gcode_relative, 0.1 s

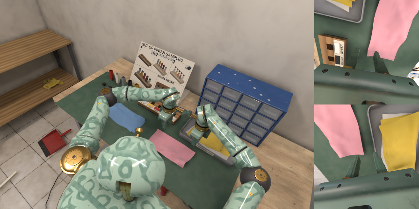R 535 -24 102, 1 1 -100, 100 -2 1, 36. L 533 151 100, 2 -1 -100, -100 2 -2, 39. Base. Camera -14 -140 884, 58 38 -72, 59 -80 5

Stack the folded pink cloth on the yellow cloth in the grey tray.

T1 G91 G1 X-5.0 Y5.6 Z-10.4
T2 G91 G1 X-4.2 Y2.6 Z-10.8 A0.0 B0.0 C0.0 S38.4
